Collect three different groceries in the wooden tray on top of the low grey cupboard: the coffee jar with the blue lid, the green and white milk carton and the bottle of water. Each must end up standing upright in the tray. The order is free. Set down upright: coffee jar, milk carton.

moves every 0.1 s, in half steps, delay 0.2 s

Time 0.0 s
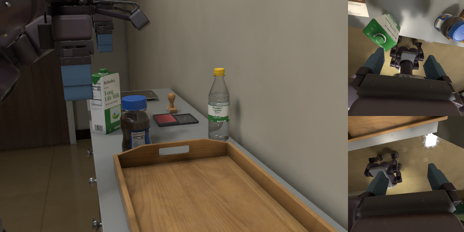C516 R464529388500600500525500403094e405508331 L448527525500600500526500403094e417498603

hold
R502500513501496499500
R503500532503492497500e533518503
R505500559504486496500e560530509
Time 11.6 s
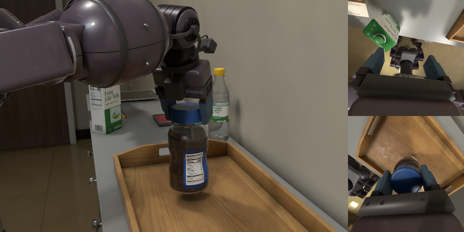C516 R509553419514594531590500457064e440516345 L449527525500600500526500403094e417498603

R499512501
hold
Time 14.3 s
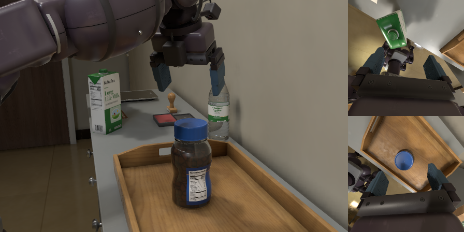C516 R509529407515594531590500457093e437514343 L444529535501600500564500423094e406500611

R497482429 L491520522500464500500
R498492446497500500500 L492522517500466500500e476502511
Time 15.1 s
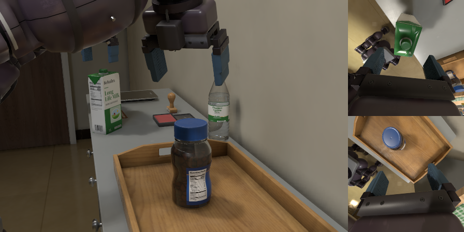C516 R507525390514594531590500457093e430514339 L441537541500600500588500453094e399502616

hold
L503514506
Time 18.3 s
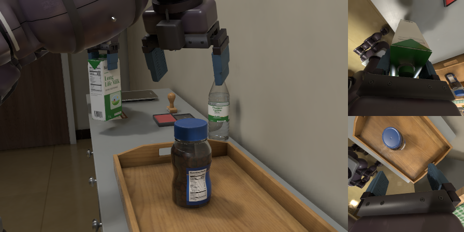C516 R507524390515594530590500457093e430515339 L445540538500600500588500452060e404503613

L544472407500512497500e582472428
L544476405501514499500e579474423
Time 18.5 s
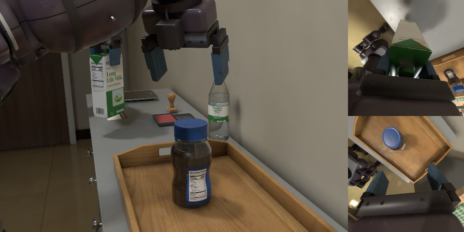C516 R507525390515594530590500457093e430515339 L450537529500600500586500449060e413500607

L545480403500514500500e576480417
L545484403500514500500e568482413
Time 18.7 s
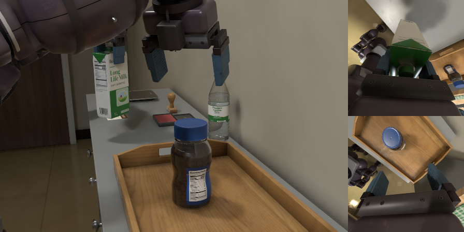C516 R507524390515594530590500457093e430515339 L455535519500600500583500444060e422498598

L547488404500514500500e563486411
L547490404500514500500e557492411
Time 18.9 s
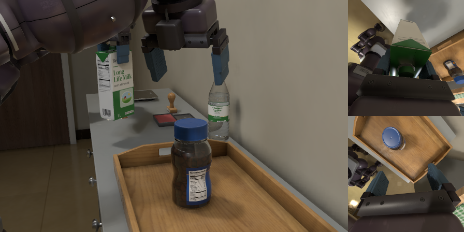C516 R507525390515594530590500457093e430515339 L460533508500600500580500440060e430496589

L544492405499514499500e551498411
L547494404500514497500e545500409
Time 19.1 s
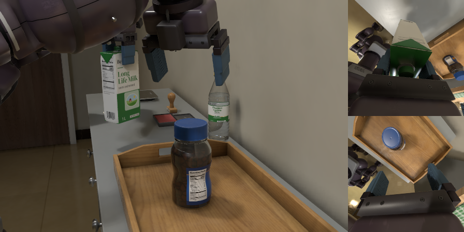C516 R507524390515594530590500457093e430515339 L465533498499600500577500436060e437495579

L547494404501514499500e541500402
L544494405500514500500e535502399
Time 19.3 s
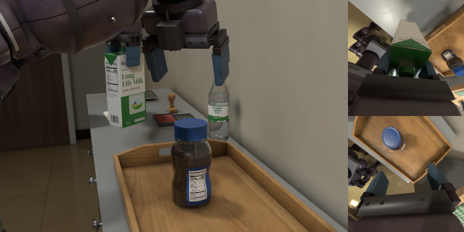C516 R507524390515594530590500457093e430515339 L470533487500600500573500432060e442495568

L547494404500514500500e528504398
L545492406499514499500e524506394
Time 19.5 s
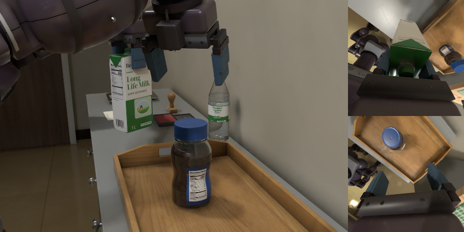C516 R508525390515594530590500457093e431515339 L476533474499600500569500427060e446496557

L545492406500514497500e515506395
L544494413500512497500e508508399
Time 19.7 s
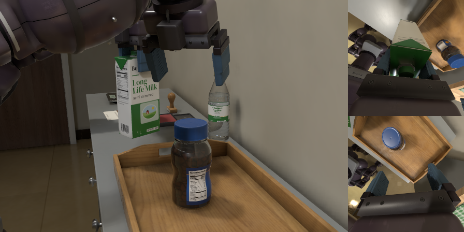C516 R507524390515594530590500457093e431515339 L480533466500600500566500425060e449497546

L538496423500510500500e501508407
L528504439500506500500e501512422
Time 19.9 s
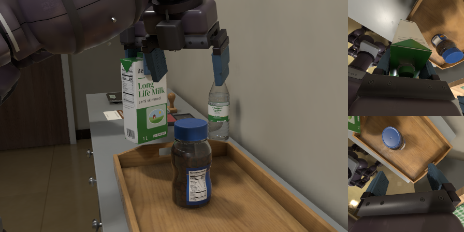C516 R508525390515594531590500457093e431515339 L486533454500600500561500421060e450498534

L522516455e499516448
L519544471e506526467
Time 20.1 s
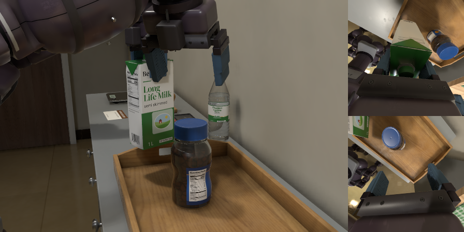C516 R507524390515594531590500457093e430515339 L488534449499600500560500420060e450499525

L512562481e509534484
L507564490e510534495
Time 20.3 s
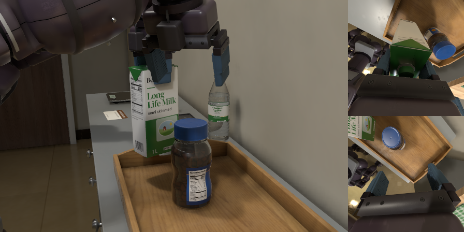C516 R507525390515594531590500457093e430515339 L490538445500600500560500420060e451502521

L504550498e508524500
L500534500500502500500e506518503
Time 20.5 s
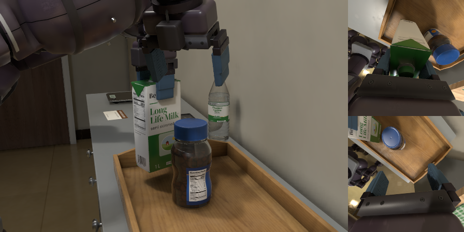C516 R508525390515594531590500457093e431515339 L491547444500600500560500420060e452506521

L499522501e504512501
L497508500e501504501
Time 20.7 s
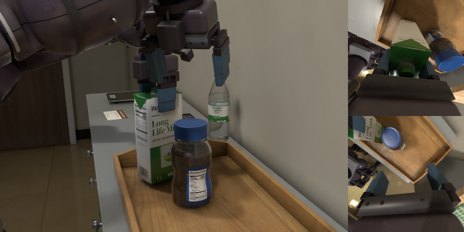C516 R507524390515594531590500457093e431515339 L491551444500600500560500420060e453509521

L497502500e501502499
Le501502499
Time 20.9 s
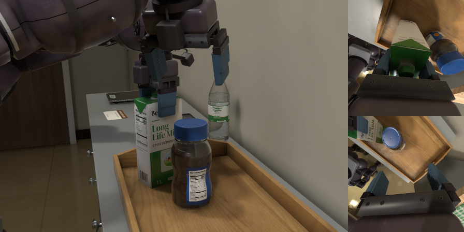C516 R507524390515594531590500457093e430515339 L491552444500600500559499419061e453509521

hold
L500494500
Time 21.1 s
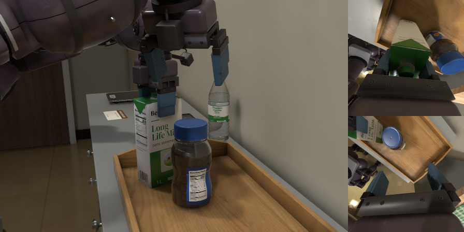C516 R507525390515594531590500457093e430515339 L491552444500600500559500419060e453509521

hold
hold
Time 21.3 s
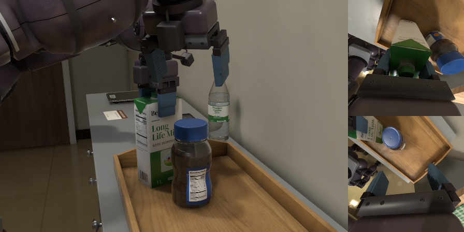C516 R507525390515594531590500457093e431515339 L491552444500600500559500419060e453509521

hold
hold
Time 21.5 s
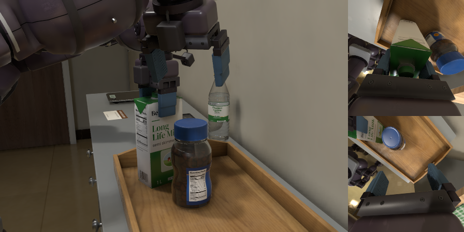C516 R507525390515594531590500457093e431515339 L491552444500600500559500419060e453509521

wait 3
L500492500500500500518
L500500500
hold
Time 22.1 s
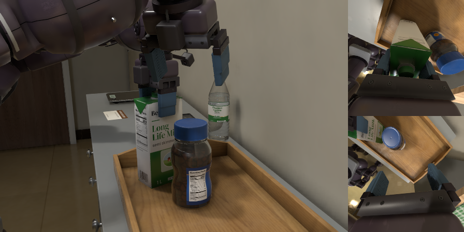C516 R507524390515594531590500457093e431515339 L491552444500600500559500419060e453509521

hold
L500502500500500500504
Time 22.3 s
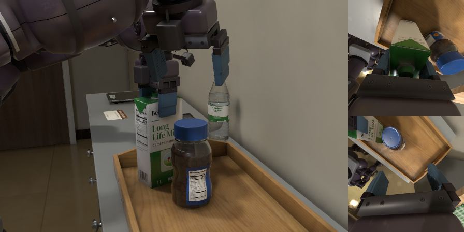C516 R507524390515594531590500457093e430515339 L491552444500600500559500419076e453509521

L500492500
L497474500500500500506
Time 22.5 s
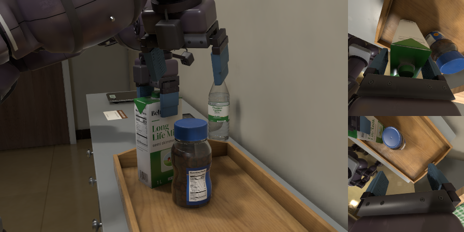C516 R507525390515594531590500457093e431515339 L491552444500600500559500419083e453509521

L497454500
L500440500501500499504
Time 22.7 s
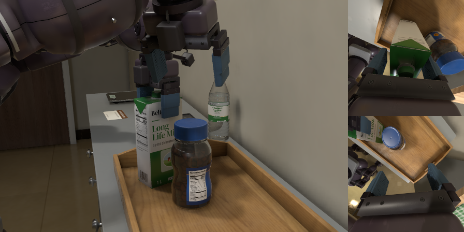C516 R507525390515594531590500457093e431515339 L491551444500600499559500419088e453508521

L503444506
L508456515501502499500
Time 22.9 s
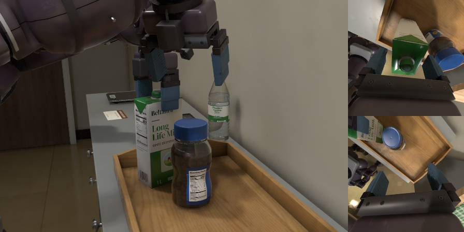C516 R507524390515594531590500457093e431515339 L491545444500600500559500419093e452506520

L520470534503506497500
L532476557504510493500e497480538
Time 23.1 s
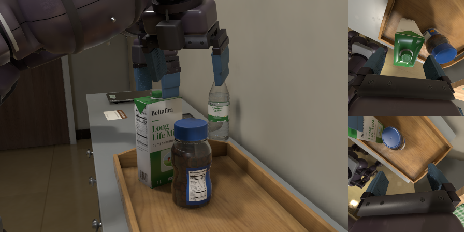C516 R507524390515594531590500457093e431515339 L491539445501600500559500419092e451503520

L543480575504512490500
L548484584505514488500
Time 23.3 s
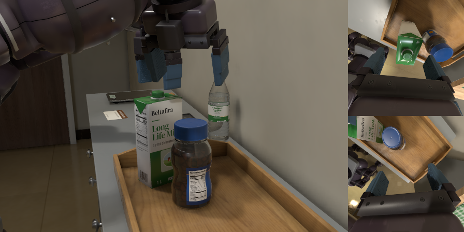C516 R507525390515594531590500457093e431515339 L495536451503600501556499417092e451502524

L549490588505516488500
L552492591505516488500
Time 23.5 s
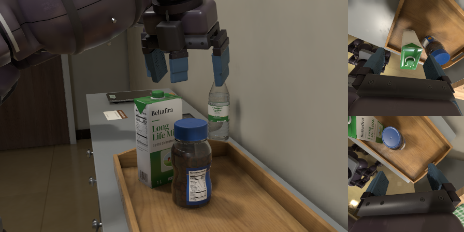C516 R507524390515594531590500457093e430515339 L499534458506600502553499415092e451501531

L552494591506516487500e498498558
L551498590506516487500e494494557
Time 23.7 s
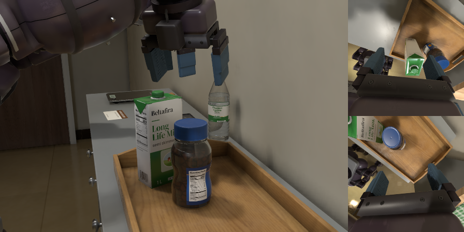C516 R507525390515594531590500457093e431515339 L505533468511599504547498412092e451501538

L551498590505516488500
L551498590505516488500
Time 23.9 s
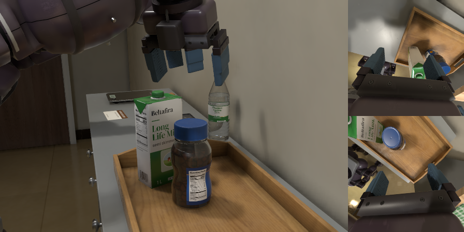C516 R507524390515594531590500457093e431515339 L512533480517598505540498408092e450500544

L551500590506516487500
L552498588506516487500
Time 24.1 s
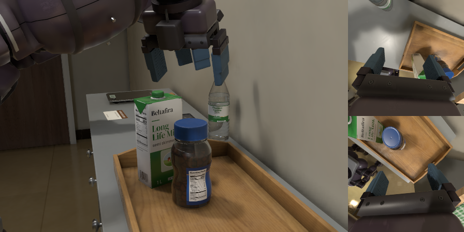C516 R507524390515594531590500457093e431515339 L516533487521598506536498407092e450501550

L549498586505514488500
L548500581504514490500e490506540
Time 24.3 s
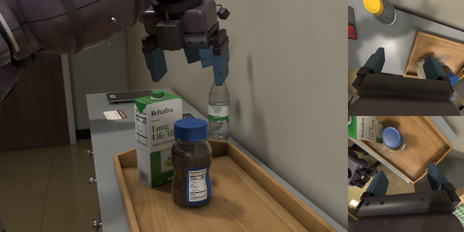C516 R507524390515594531590500457093e431515339 L521533497526596507530499404092e449502556

L538500568505512491500e491502530
L528498550503506494500e497504519
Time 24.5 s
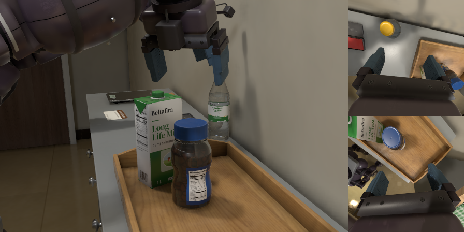C516 R507524390515594531590500457093e431515339 L527533506530595507524499403092e448503560

L517498529e499506510
L506500514e499500504
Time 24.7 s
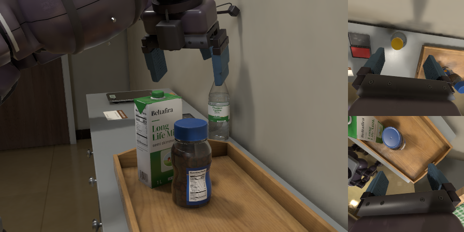C516 R507524390515594531590500457093e431515339 L530533513533594507520500402092e448503562

hold
hold
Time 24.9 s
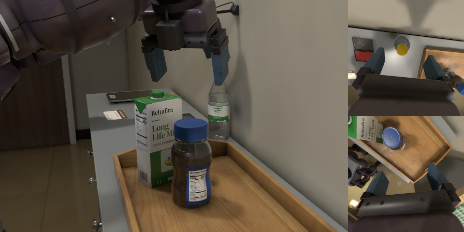C516 R507524390515594531590500457093e431515339 L532533516533594507520500402092e448504563

L501502501
L510514507
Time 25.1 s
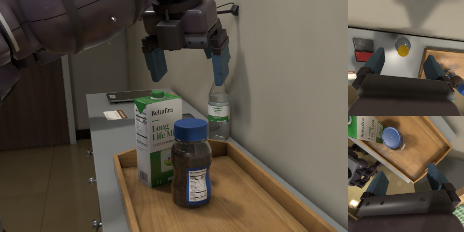C516 R507524390515594531590500457093e431515339 L532533516533594507520500402092e448503563

L515528511500500500481
L513546509
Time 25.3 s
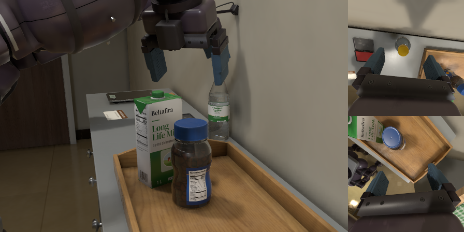C516 R507524390515594531590500457093e431515339 L533534517533594507520500402092e448504563

L507556507500500500473
L503550503
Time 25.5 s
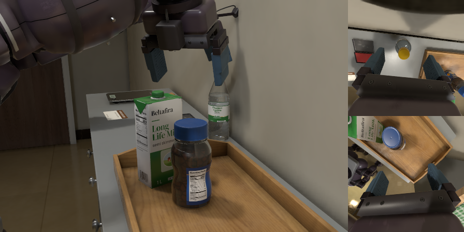C516 R507524390515594531590500457093e431515339 L534538518533594507520500402087e449507563

L501534501
L500516500
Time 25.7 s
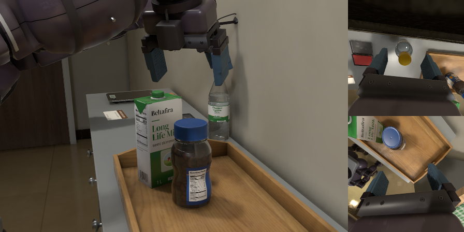C516 R507524390515594531590500457093e431515339 L535543518533594507520500402066e449510564

hold
hold
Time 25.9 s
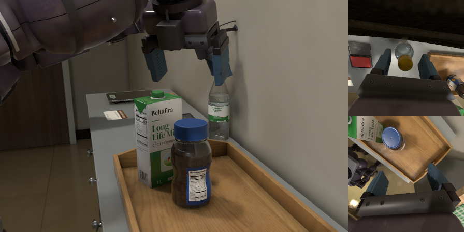C516 R507524390515594531590500457093e431515339 L535546518533594507520500402065e449511565

L500500500500500500460
L500500500500500500460
L499500501500500500460
hold
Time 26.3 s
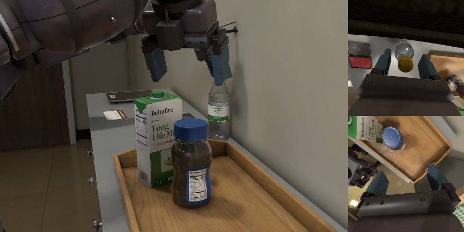C516 R507524390515594531590500457093e431515339 L535546518533594507520500402065e449511565

L500500500500500500460
L501500499500500500463
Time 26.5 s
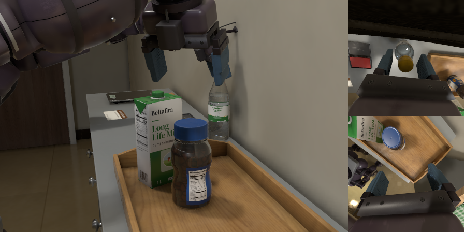C516 R507524390515594531590500457093e431515339 L535546518533594507520500402037e449511565

hold
L500500500
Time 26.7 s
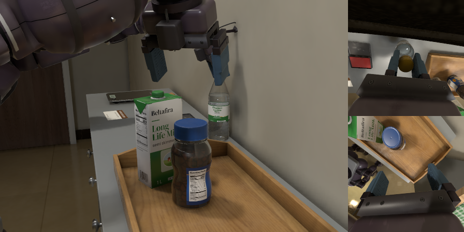C516 R507524390515594531590500457093e431515339 L535546518533594507520500402031e449511565

L500492500
L500476500
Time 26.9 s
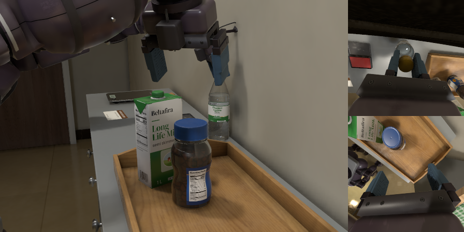C516 R507524390515594531590500457093e431515339 L535546518533594507520500402031e449511565

L500460500e495476493
L499452499
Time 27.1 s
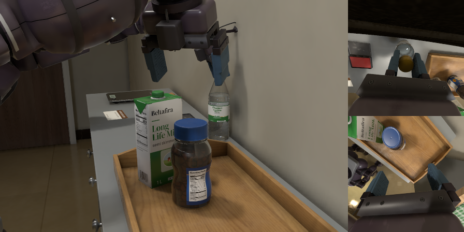C516 R508525390515594531590500457093e431515339 L535545518533594507520500402031e449511565

L499460499
L499480499
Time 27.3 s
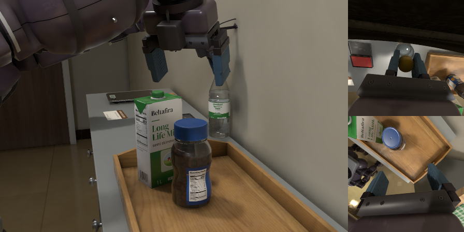C516 R507524390515594531590500457093e431515339 L535541518533594507520500402031e449507564

hold
hold
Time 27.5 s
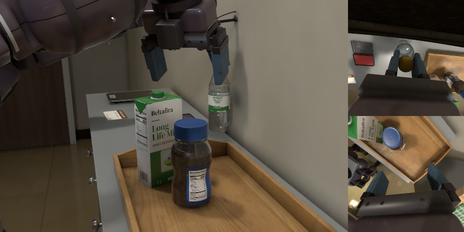C516 R507524390515594531590500457093e431515339 L535538518533594507520500402031e449506563

hold
hold
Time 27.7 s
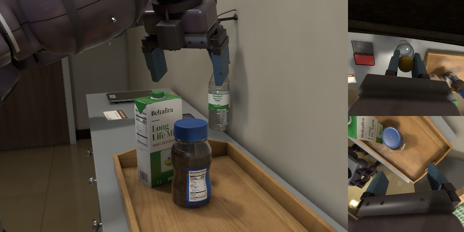C516 R507524390515594531590500457093e431515339 L535538518533594507520500402031e449507563

L498478493
L496458483500502500500
